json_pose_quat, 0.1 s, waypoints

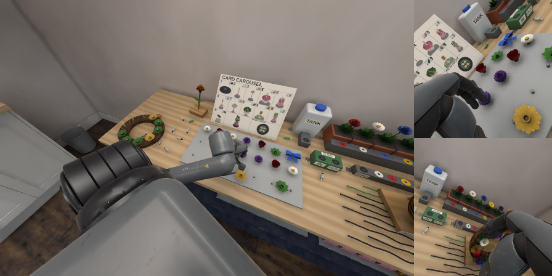R 520 -312 419, 0 0 -100, 100 0 0, 96, tips 17 -13 122, 29 106 123, 6 107 125, -18 107 121. L 427 195 112, -1 0 -100, -100 0 1, 63, tips 16 -7 124, 27 -86 125, 6 -87 125, -13 -40 67. Base. Head 45 50. Camera 105 54 648, 46 46 -77, 71 -71 0
{"right": {"position": [0.520, -0.312, 0.419], "rotation": [0.000, 0.707, 0.707, 0.000], "gripper": 0.096, "thumb": [0.017, -0.013, 0.122], "index": [0.029, 0.106, 0.123], "middle": [0.006, 0.107, 0.125], "ring": [-0.018, 0.107, 0.121]}, "left": {"position": [0.427, 0.195, 0.112], "rotation": [0.001, 0.706, -0.709, -0.004], "gripper": 0.063, "thumb": [0.016, -0.007, 0.124], "index": [0.027, -0.086, 0.125], "middle": [0.006, -0.087, 0.125], "ring": [-0.013, -0.040, 0.067]}, "base": [0.000, 0.000, 0.000], "head": [0.785, 0.871]}

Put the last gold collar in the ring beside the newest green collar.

{"right": {"position": [0.519, -0.312, 0.420]}, "left": {"position": [0.428, 0.158, 0.085], "rotation": [0.001, 0.694, -0.720, -0.002], "index": [0.027, -0.085, 0.125], "middle": [0.006, -0.086, 0.125], "ring": [-0.013, -0.040, 0.066]}, "head": [0.784, 0.871]}
